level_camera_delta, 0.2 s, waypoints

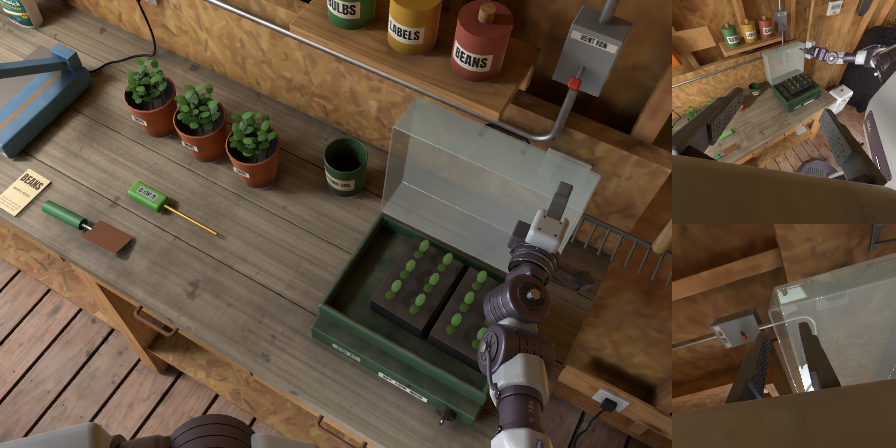R 348 904 605, 46 9 88, -4 100 -8, 38. L -475 609 333, 83 38 41, 34 25 -91, 104. Camera 1237, -1 85 52, 100 1 0

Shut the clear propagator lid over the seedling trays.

R506501509500500500500 L500500500500500500500
